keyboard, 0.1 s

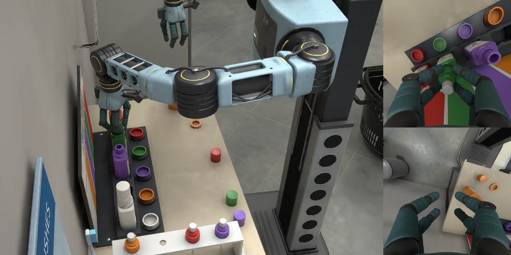R -58 789 1358, 0 100 0, 44 0 -90, 28, tips 19 -22 131, 19 22 131, -19 22 131, -19 -22 131. L -213 849 984, 0 100 0, -26 0 -97, 14, tips 18 17 130, 19 -14 130, -19 -14 129, -19 14 129. Base. Camera 1789, 0 66 75, 100 0 0

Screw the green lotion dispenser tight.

L> d1 q10 z4 thumb 0 -5 0 index 0 2 0 middle 0 6 0
